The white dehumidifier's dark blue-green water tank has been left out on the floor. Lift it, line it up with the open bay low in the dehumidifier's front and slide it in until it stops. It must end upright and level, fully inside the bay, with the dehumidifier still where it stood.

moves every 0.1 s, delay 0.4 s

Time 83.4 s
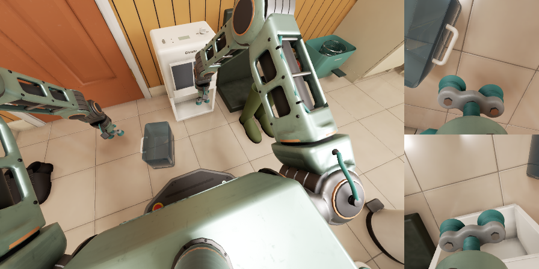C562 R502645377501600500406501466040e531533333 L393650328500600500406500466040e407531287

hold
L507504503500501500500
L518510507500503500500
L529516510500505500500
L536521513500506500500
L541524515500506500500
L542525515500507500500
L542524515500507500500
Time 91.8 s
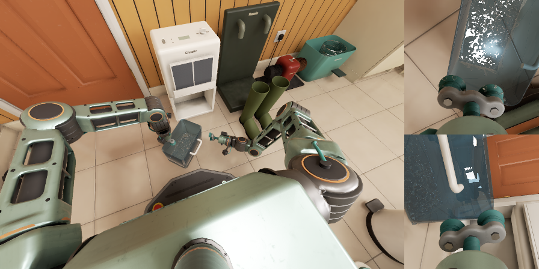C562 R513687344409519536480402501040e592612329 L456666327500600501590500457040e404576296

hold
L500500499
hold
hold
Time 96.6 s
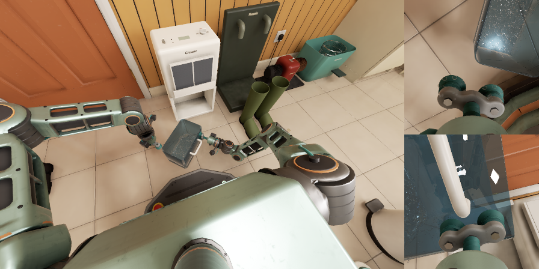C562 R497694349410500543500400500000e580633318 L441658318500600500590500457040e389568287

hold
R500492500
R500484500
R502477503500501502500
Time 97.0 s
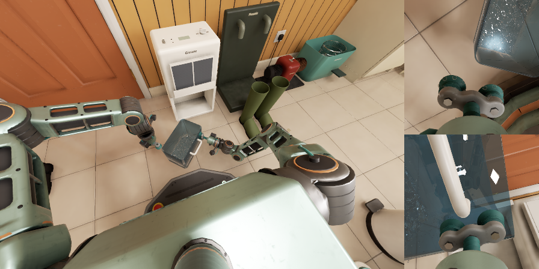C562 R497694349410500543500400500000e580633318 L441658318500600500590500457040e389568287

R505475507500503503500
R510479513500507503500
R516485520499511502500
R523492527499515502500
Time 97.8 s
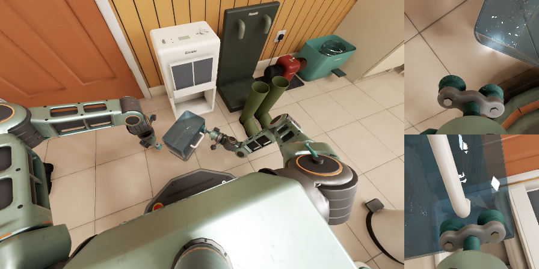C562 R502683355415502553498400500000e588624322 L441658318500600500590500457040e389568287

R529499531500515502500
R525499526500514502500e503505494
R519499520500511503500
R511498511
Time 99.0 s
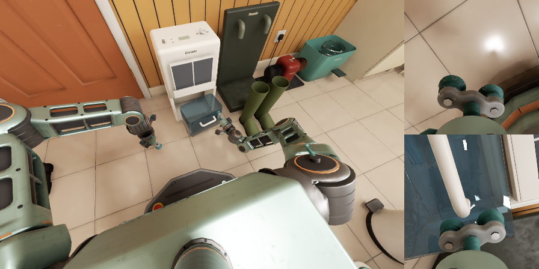C562 R526682382450501586499400501000e592626319 L441658318500600500590500457040e389568287

hold
hold
hold
hold
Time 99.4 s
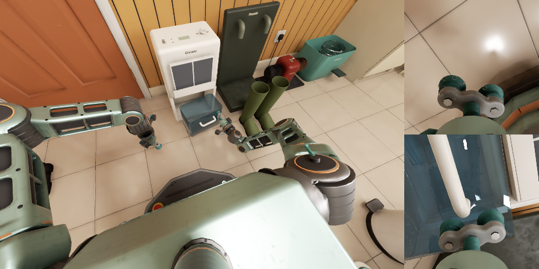C562 R526682382450500586499400500000e592626319 L441658318500600500590500457040e389568287

hold
hold
hold
hold
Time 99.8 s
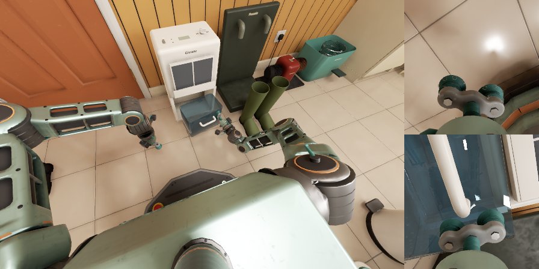C562 R526682382450500586499400500000e592626319 L441658318500600500590500457040e389568287

R500498499500500503500
hold
R500498500501500502500
hold
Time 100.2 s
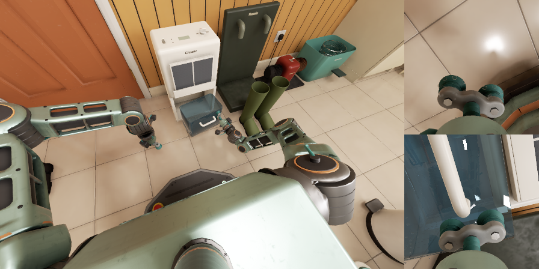C562 R526682382450500586499400500000e592626319 L441658318500600500590500457040e389568287

R500499500
hold
hold
hold
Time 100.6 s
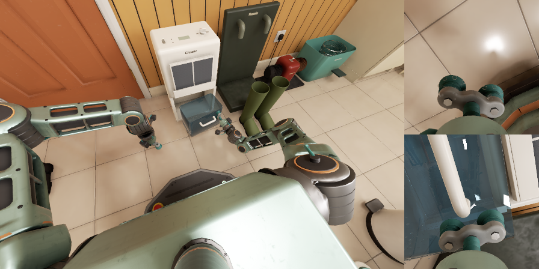C562 R526682382450500586500400500000e592626319 L441658318500600500590500457040e389568287

hold
hold
hold
hold
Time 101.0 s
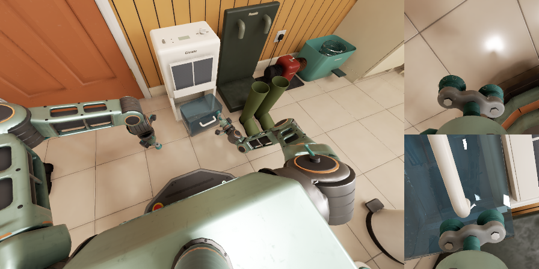C562 R526682382450500586500400500000e591627319 L441658318500600500590500457040e389568287

R498498505
R496498511
R493499515500501502500
R490500518500502502500
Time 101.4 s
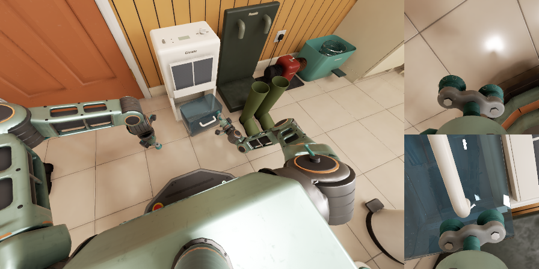C562 R526682382450500586500400500000e591626319 L441658318500600500590500457040e389568287

R488499520501503502500
R486499521500503502500
R486501522500504502500
R486502521500505502500
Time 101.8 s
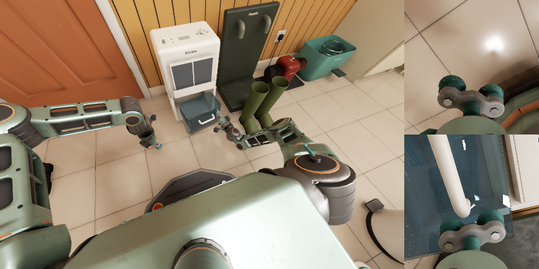C562 R524683387451500587500400500000e589627320 L441658318500600500590500457040e389568287

R486504520500505502500
R487505520500505502500
R488506518500504502500
R489506518500503501500
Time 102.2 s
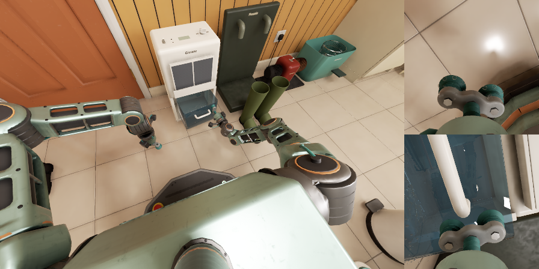C562 R518683397456500590500400500000e580629321 L441658318500600500590500457040e389568287

R490503519500502501500
R491503519500502502500
R492502519
R492506517498500501500
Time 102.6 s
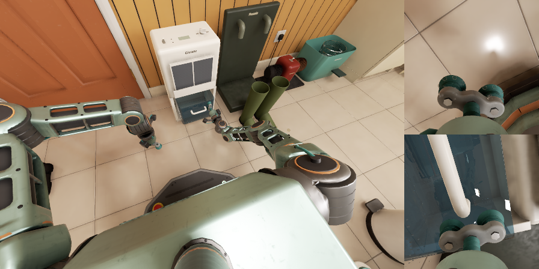C562 R512686406463500593500400500000e568633321 L441658318500600500590500457040e389568287

R495513512496500501500e467506492
R494506511498500502500e473503493
R495502509e481504493
R496502503500499501500
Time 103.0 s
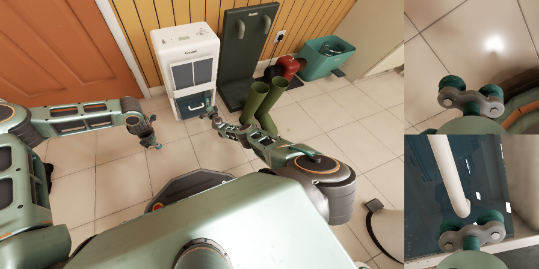C562 R509687414465499594500400499000e555637319 L441658318500600500590500457040e389568287

hold
hold
R499501498 L500500500
R498502499
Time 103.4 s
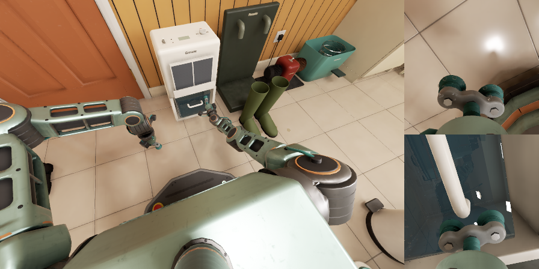C562 R507687420466500594500400500000e543638316 L441658318500600500590500457040e389568287

R497501501
R497502502
R497502503
R500500500500500502500
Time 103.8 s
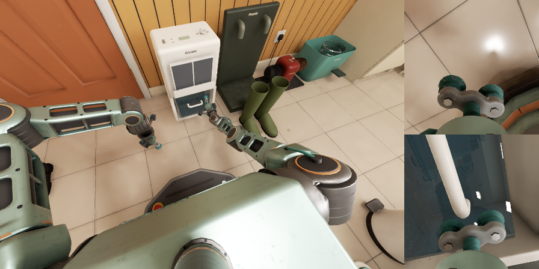C562 R506686420466499594500400500000e543638316 L441658318500600500590500457040e389567287

R501501498
hold
hold
hold
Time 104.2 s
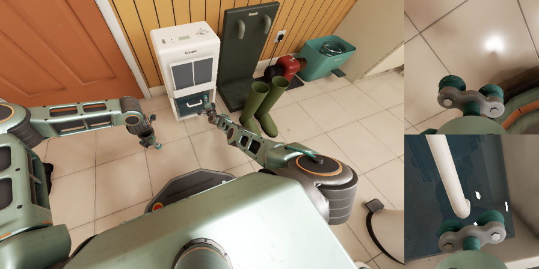C562 R505686422466499594501400499000e543636318 L441658318500600500590500457040e389567287

R501501499
hold
hold
R501501500499500501500
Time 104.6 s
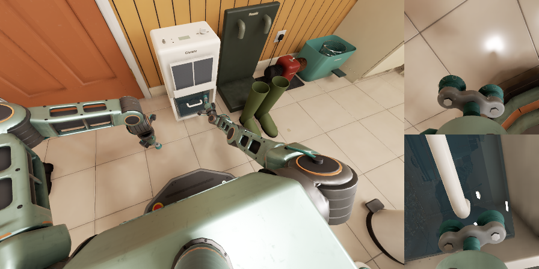C562 R505686421466498594501400499000e543636318 L441658318500600500590500457040e389567287

R501501499
hold
hold
hold
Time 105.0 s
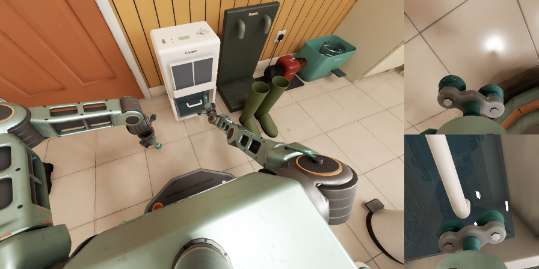C562 R505686421466499594501400499000e543636318 L441658318500600500590500457040e389567287

hold
hold
hold
hold
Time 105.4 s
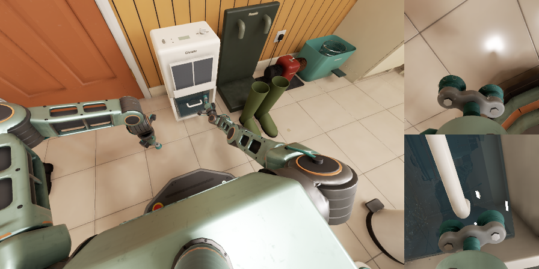C562 R505686421466499594501400499000e543636318 L441658318500600500590500457040e389567287

hold
hold
hold
hold
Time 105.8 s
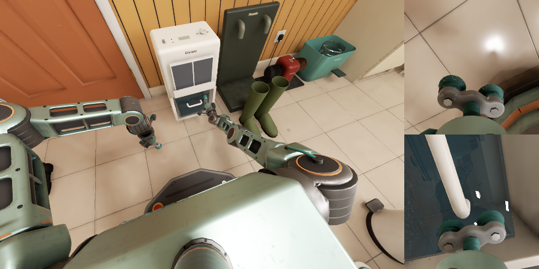C562 R505687421466499594501400499000e543636318 L441658318500600500590500457040e389567287

hold
hold
hold
hold
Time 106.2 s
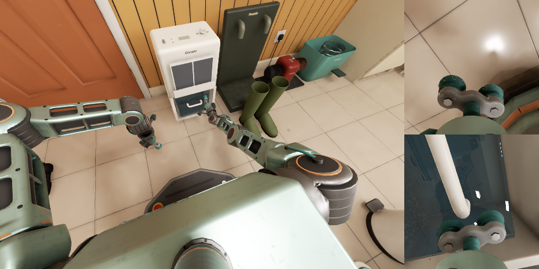C562 R506686421466499594501400499000e543637318 L441658318500600500590500457040e389567287

hold
hold
hold
hold
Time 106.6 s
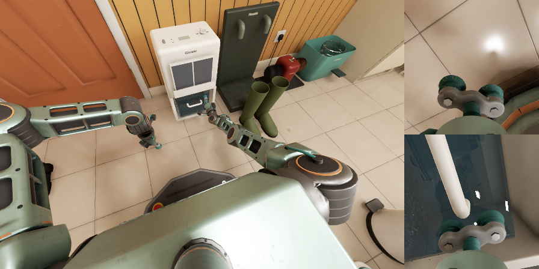C562 R506686421466499594501400499000e543636318 L441658318500600500590500457040e389567287

hold
hold
hold
hold
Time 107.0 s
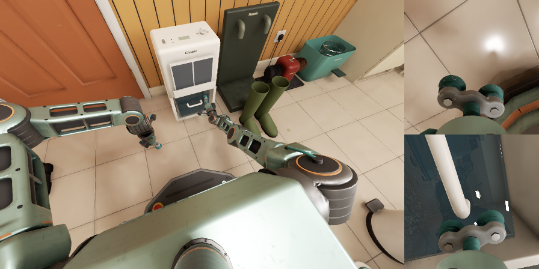C562 R506687421466499594501400499000e543636318 L441658318500600500590500457040e389567287

hold
hold
hold
hold
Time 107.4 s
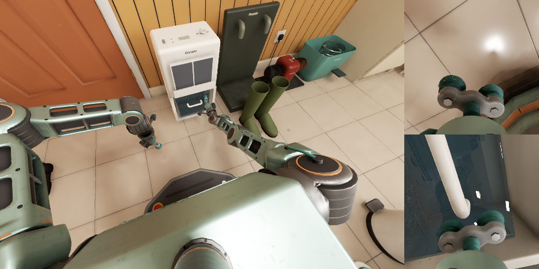C562 R506686421466498594501400499000e543637317 L441658318500600500590500457040e389567287

hold
hold
hold
hold
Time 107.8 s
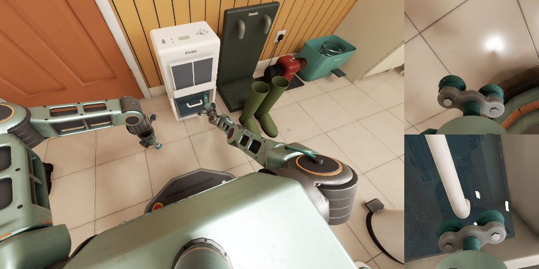C562 R506686421466499594501400499000e543636318 L441658318500600500590500457040e389567287

hold
hold
hold
hold
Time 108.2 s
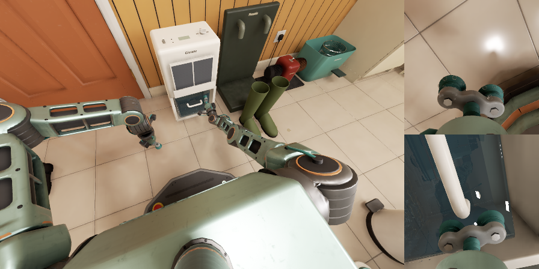C562 R506686421466498594501400499000e543636318 L441658318500600500590500457040e389567287

hold
hold
hold
hold
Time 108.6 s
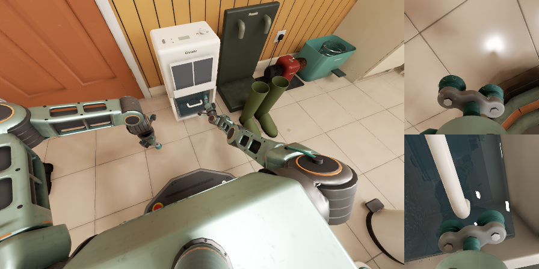C562 R506686421466499594501400499000e543637318 L441658318500600500590500457040e389567287

R499502501
R500500499501500502500
R501501498500500501500
hold
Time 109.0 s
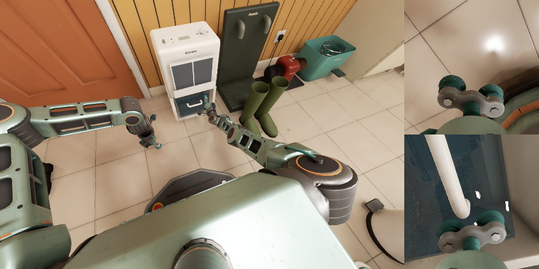C562 R506687421466499594501400499000e543636318 L441658318500600500590500457040e389567287

hold
R500501500
hold
hold
